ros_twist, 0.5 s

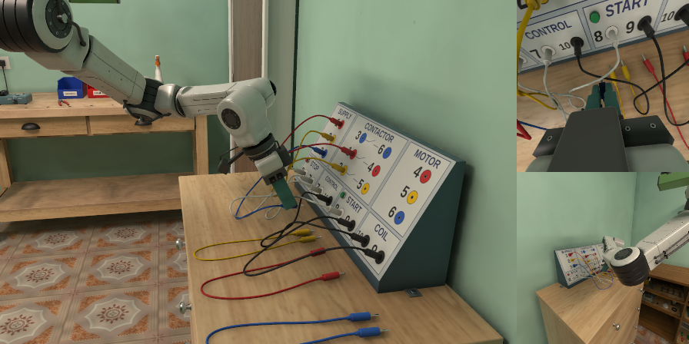R 794 -9 73, 45 -3 -89, -7 -100 0, 11. Base. Camera 544 -863 451, 20 92 -33, 98 -21 1

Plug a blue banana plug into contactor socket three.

twist: {linear: {x: -0.018, y: 0.003, z: 0.233}, angular: {x: 0.01, y: 0.35, z: 0.06}}
gripper: {position: 0.000}
cmd_vel: {linear: {x: 0.000, y: 0.000}, angular: {z: 0.000}}
